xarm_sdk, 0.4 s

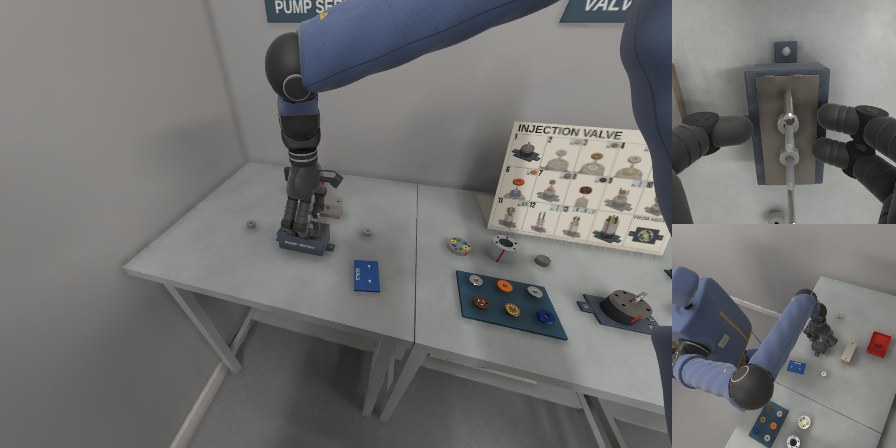R 614 96 71, 0 0 -100, -95 30 0, 48, tips 0 -36 159, 15 35 160, -15 34 160. Base. Head 3 40. Camera 141 2 478, 76 4 -65, 5 -100 0
arm.set_servo_cartesian([613.9, 95.6, 71.1, -179.8, -0.1, -107.6])
arm.set_gripper_position(269)
arm.move_thumb(0.0, -36.1, 158.9)
arm.move_index(15.2, 34.8, 160.2)
arm.move_middle(-15.2, 34.2, 160.2)
base.move(0.0, 0.0, 0.0)
head.move(3.0, 40.1)

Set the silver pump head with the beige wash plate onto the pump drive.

arm.set_servo_cartesian([614.4, 95.3, 131.5, -179.8, -0.1, -107.6])
arm.move_thumb(0.0, -36.5, 158.8)
arm.move_index(15.2, 34.8, 160.3)
arm.move_middle(-15.2, 34.4, 160.1)
base.move(0.0, -0.1, 0.0)
head.move(3.2, 40.2)
